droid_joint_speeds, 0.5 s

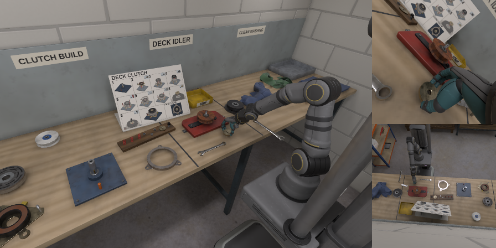R joints 26 12 25 129 -44 4 39, 475 5 25, 0 0 -100, 100 1 0, 42, tips 13 11 104, 20 66 105, 6 65 105. Torso joints 518. Base. Camera -125 702 735, 65 -45 -61, -54 -84 5

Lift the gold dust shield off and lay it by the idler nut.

[-0.12, 0.01, -0.13, 0.01, -0.05, -0.03, 0.07, 0.66, 0.000, 0.000, 0.000, 0.000, 0.000, 0.000, 0.000, 0.000, 0.000, 0.000, 0.000, 0.000, 0.000]
